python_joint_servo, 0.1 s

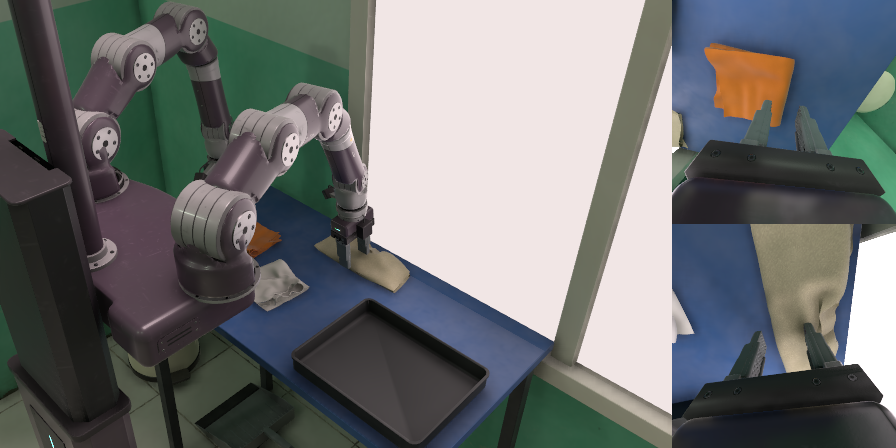R joints -16 66 16 68 -5 24 110, 534 -59 41, 10 -1 -100, 100 1 10, 54. L joints 14 52 19 98 18 12 -26, 426 263 67, 1 -6 -100, -10 99 -6, 35. Torso joints 812. Base. Camera -444 -913 1041, 60 56 -58, 69 -72 1
right.servo_j([-0.283, 1.160, 0.283, 1.195, -0.083, 0.412, 1.917])
right.gripper.move(0.054)
left.servo_j([0.237, 0.911, 0.336, 1.705, 0.320, 0.205, -0.454])
left.gripper.move(0.035)
torso.move(0.812)
base.move(0.000, 0.000, 0.000)

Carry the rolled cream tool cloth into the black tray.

right.servo_j([-0.273, 1.196, 0.240, 1.138, -0.045, 0.506, 1.871])
right.gripper.move(0.082)
left.servo_j([0.237, 0.911, 0.335, 1.705, 0.319, 0.206, -0.453])
